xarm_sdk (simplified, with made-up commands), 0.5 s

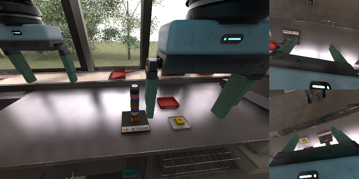R 289 -88 403, 0 0 -100, 0 100 0, 110. L 408 232 412, 0 0 -100, 0 100 0, 110. Base. Camera 173 -1 512, 86 0 -51, 0 -100 0
right.set_servo_cartesian([288.8, -88.2, 403.4, 180.0, -0.1, 180.0])
right.set_gripper_position(850)
left.set_servo_cartesian([407.6, 232.5, 412.5, 179.9, -0.1, -180.0])
left.set_gripper_position(850)
base.move(0.0, 0.0, 0.0)

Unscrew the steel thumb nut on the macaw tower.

right.set_servo_cartesian([285.9, -86.9, 404.3, 180.0, 0.0, 180.0])
left.set_servo_cartesian([404.9, 233.7, 413.4, 180.0, 0.0, -180.0])
base.move(48.1, -10.4, 5.5)
